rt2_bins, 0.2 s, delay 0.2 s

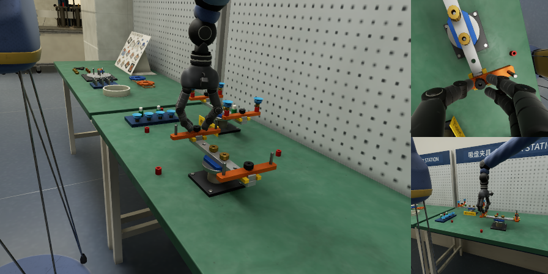R 564 -281 133, 0 0 -100, -93 38 0, 24, tips 0 -24 177, 15 23 178, -15 22 178. Base. Camera 152 -1046 446, 46 80 -38, 88 -48 6

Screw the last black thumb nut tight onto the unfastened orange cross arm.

0 128 129 128 128 128 202 215 128 128 128 128 128 128 128 128 128 128 128 128
